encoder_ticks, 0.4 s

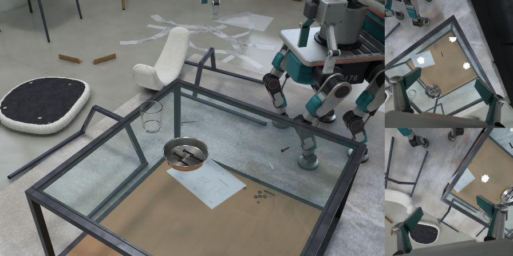R joints 159 9 -99 96 -102 99 -125, 608 18 732, 0 0 -100, 0 100 0, 144. L joints -30 78 106 128 163 -145 87, 442 526 781, 0 0 -100, 0 100 0, 144. Torso joints 10. Camera 996 1436 1306, -18 -77 -61, -98 22 2
3856,2146,922,3143,891,3173,621,144,1702,2939,3254,3507,3905,396,3041,144,10

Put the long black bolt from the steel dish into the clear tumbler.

3855,2146,922,3143,891,3172,622,144,1759,2923,3186,3482,3875,416,3000,144,10
